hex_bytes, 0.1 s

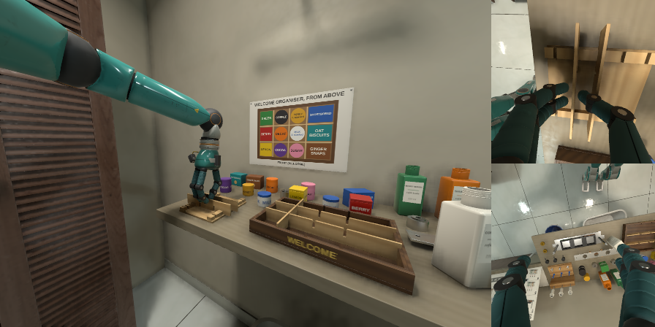R 470 -208 -7, 0 100 1, -76 -1 65, 126, tips 0 -75 146, 12 74 147, -12 74 147. L -119 175 487, -6 99 -8, 53 10 84, 13, tips 0 16 145, 12 -14 146, -12 -14 146. Base. Head 40 8. Camera 219, 0 14 99, 100 0 0

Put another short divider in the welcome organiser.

800800800800800800000800800800800800800800800800800800800800800800E4C800800800800800800800800800800800800800800
